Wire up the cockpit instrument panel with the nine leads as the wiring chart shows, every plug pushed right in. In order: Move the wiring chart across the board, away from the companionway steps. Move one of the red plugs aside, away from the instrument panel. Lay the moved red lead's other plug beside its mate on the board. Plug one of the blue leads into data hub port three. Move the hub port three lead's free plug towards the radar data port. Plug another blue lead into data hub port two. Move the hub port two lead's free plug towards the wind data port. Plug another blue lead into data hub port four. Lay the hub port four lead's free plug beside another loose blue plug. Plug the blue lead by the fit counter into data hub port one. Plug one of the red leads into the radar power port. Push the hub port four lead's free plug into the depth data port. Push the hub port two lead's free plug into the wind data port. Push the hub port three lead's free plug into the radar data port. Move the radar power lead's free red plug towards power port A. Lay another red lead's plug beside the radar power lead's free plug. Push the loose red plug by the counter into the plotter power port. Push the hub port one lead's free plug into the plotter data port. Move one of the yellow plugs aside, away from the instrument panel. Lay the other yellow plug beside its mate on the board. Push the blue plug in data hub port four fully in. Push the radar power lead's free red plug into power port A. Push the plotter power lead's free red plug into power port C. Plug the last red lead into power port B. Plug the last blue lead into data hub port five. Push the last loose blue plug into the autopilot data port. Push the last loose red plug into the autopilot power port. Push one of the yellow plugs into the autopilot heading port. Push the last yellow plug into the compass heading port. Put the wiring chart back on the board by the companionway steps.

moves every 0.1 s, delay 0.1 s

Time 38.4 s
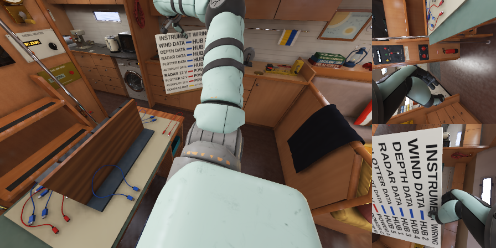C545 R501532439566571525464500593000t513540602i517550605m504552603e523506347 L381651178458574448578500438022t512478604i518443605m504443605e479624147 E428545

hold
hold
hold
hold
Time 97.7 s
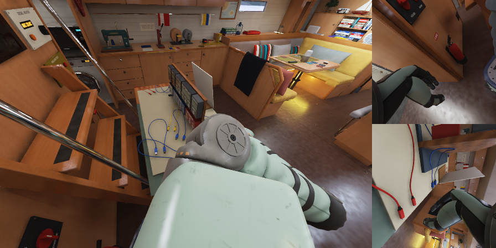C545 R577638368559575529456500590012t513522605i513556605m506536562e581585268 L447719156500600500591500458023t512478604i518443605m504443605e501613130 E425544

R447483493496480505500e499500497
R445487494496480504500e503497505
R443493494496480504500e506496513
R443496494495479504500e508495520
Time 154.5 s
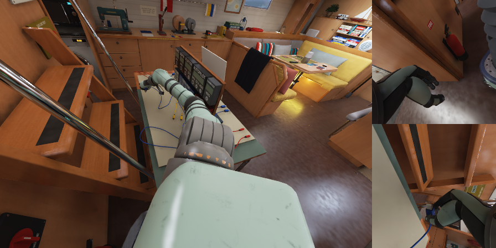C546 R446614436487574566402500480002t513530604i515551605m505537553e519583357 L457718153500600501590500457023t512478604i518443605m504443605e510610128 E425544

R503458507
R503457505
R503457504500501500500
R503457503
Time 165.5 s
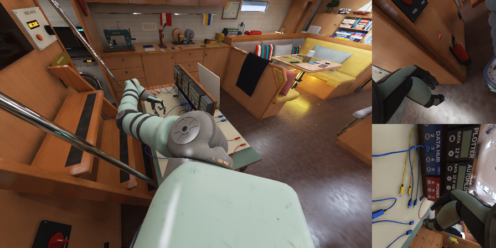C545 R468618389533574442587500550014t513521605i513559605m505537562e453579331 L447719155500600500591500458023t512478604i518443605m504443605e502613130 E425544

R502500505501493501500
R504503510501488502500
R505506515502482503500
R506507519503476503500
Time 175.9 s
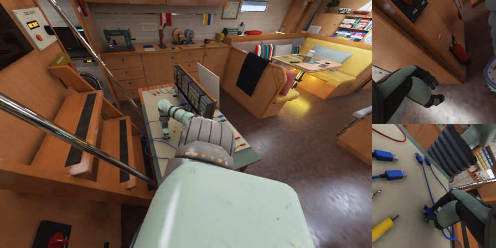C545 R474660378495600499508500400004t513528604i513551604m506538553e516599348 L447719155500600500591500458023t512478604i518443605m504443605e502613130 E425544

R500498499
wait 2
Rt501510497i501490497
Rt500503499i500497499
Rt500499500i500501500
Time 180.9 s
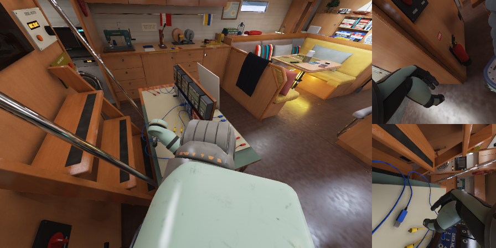C545 R469638376537582544424500565014t513521604i513558605m506536562e527626304 L447719156500600501591500458023t512478604i518443605m504443605e502613130 E425544

hold
R499500501500505499500e497500505
R500501502500511499500t500506499i500495499m500500499e492500506
R500502502501517499500t500501500i500500501m499500500e481503502
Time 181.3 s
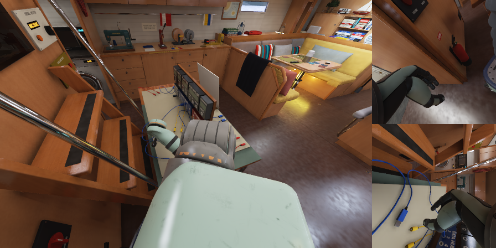C545 R469638376539582543426500567014t513521604i513558605m506536562e527626305 L447719156500600501591500458023t512478604i518443605m504443605e502613130 E425544

R500503503501524498500t501506499i501495499m500500499e473503502
R501503503501528497500t500498501i500502501m500500501e469501507
R501503504501530497500e467499509
R501503505502531497500e460499504
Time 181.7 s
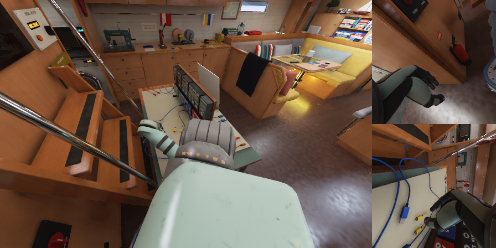C545 R470640377553580528452501588008t513525604i513555605m505536562e517627307 L447719156500600501591500458023t512478604i518443605m504443605e502613130 E425544

R502503505501531496500e454498499
R502503504500531496500e452495498
R502504504500530496500e454491501
R502507503500527497500e462489503
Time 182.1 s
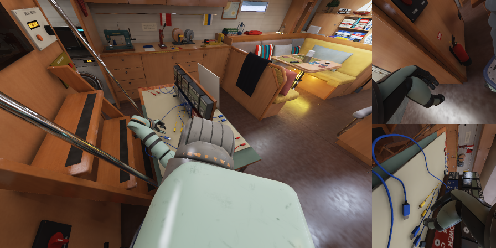C545 R472642378564577497504501600012t513522605i513557606m506536563e498625308 L447719156500600501591500458023t512478604i518443605m504443605e502613130 E425544

R502511503500522498500
R502516502500515498500
R502519501500508499500
R501516500
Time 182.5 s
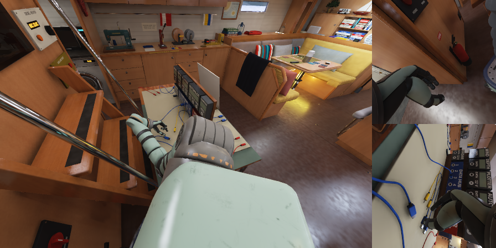C545 R473649379563574478532500595012t513522605i513557606m506536563e485621309 L447719156500600501591500458023t512478604i518443605m504443605e502613130 E425544

R500511500
R500505500500500500500
hold
hold
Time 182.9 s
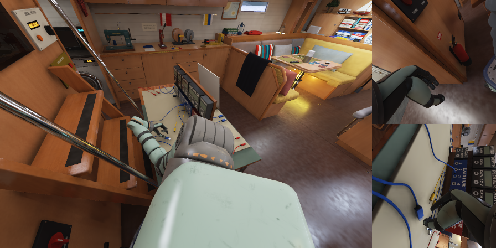C545 R473653379563574477534500594012t513522605i513557606m505536563e485621310 L447719156500600501591500458023t512478604i518443605m504443605e502613130 E425544

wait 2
R501504500
R501510500
R500513500
R500513500
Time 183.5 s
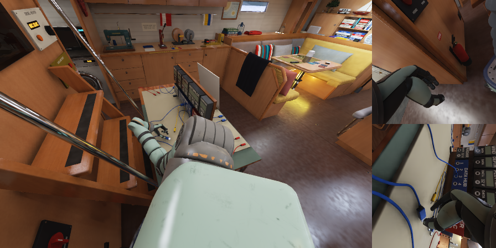C545 R473655379563574477534500594012t513522605i513557606m505536563e485621310 L447719156500600501591500458023t512478604i518443605m504443605e502613130 E425544

R500511500
R500507500
R500503500
R501500499
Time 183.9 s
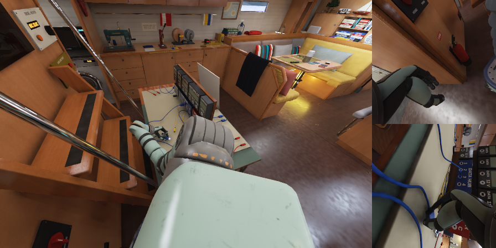C545 R473661379563574477534500594013t513522605i513557606m505536563e486621311 L447719156500600501591500458023t512478604i518443605m504443605e502613130 E425544

hold
Ri500499500
Rt500503500i500496500
Rt500506500i500494500
Ri500493500
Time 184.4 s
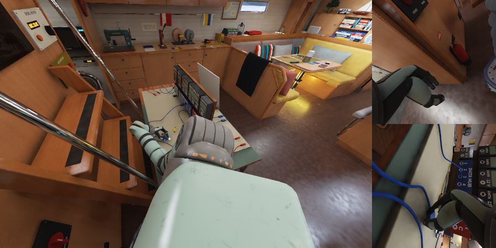C545 R473661379563574477534500594012t512522605i513557606m506536563e486621311 L447719156500600501591500458023t512478604i518443605m504443605e502613130 E425544

Rt501505500i501492500
Rt500505500i501491499
Rt500503499i501493498
Rt501509497i502487496m500500498
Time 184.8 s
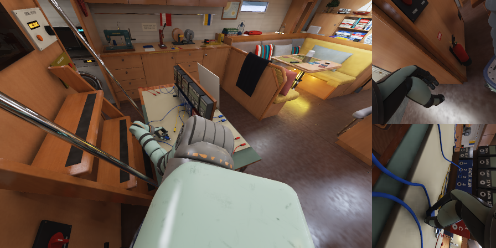C545 R473661379563574478534500594006t512527605i512554607m506536563e486621311 L447719156500600501591500458023t512478604i518443605m504443605e502613130 E425544

Rt502515494i503482493m500500497
Rt502516494i503481493
Rt502516494i504480492m500500497
Rm500500497
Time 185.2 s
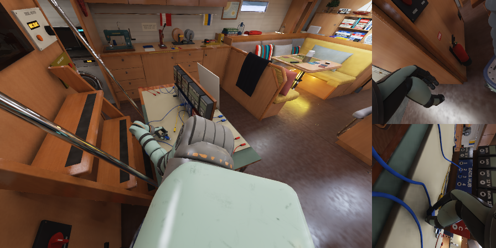C545 R473661379563574477534500594003t513529604i513552606m506536560e486621311 L447719156500600501591500458023t512478604i518443605m504443605e502613130 E425544

hold
Rm500500497
hold
hold
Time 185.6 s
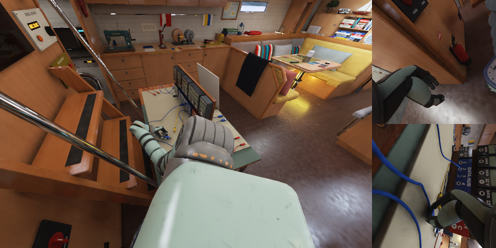C545 R473660379564574478534499594002t512530604i516552606m506536557e485621311 L447719156500600501591500458023t512478604i518443605m504443605e501613131 E425544

Rt504514495m500500498
R497501500
R497499500
R498493500t505514495m500501498
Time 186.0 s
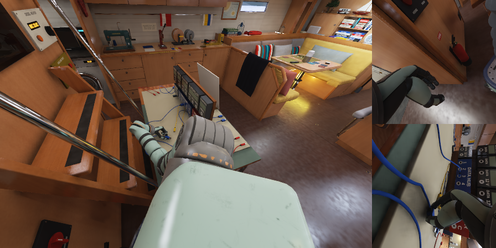C545 R473660379564574478534499594002t512530604i517552606m506537555e485621311 L447719156500600501591500458023t512478604i518443605m504443605e501613131 E425544

R499487500
R500484500t505510497i497485495
R500484500t505506499i497490497
R501488500
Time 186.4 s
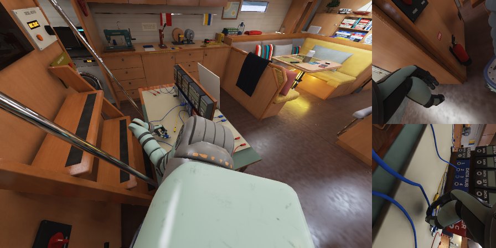C545 R473656378563574477534500594003t512529604i517552606m506537553e486621310 L447719156500600500591500458023t512478604i518443605m504443605e502613130 E425544

R501494500t502508498i500491497
hold
R500499500
hold
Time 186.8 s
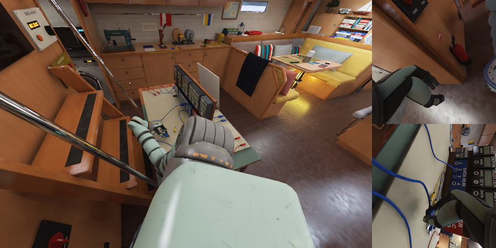C545 R473653379563574477534500594005t516527605i513551606m506537553e485621310 L447719156500600501591500458023t512478604i518443605m504443605e502613130 E425544

hold
R498498503500496500500
R496497507500491500500t499509497m500500501
R493495513501486500500e516503510
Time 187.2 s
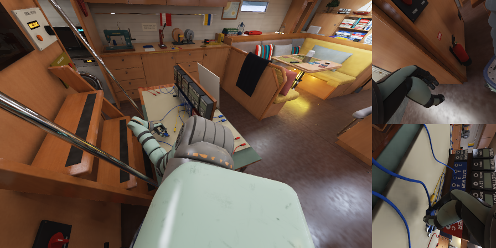C545 R473653379564574479531500595005t516527605i513551606m506537553e485621310 L447719156500600501591500458023t512478604i518443605m504443605e502613130 E425544

R490494517500481500500
R489493520500477501500t499509497i501490497
R489492522500475501500t500511497i502488496
R489492523500474500500t500513496i502487495m500500499
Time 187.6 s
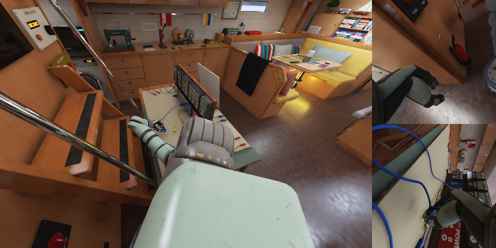C545 R469651387567574497504500600005t514527604i513552606m506537553e493622315 L447719156500600501591500458023t512478604i518443605m504443605e502613130 E425544

R488492523500474500500t501514496i503485495
R488492522500474501500t501516495i503484494
R489492522500474501500t501517494i503483494e530489525
R489492523500474501500i502482493
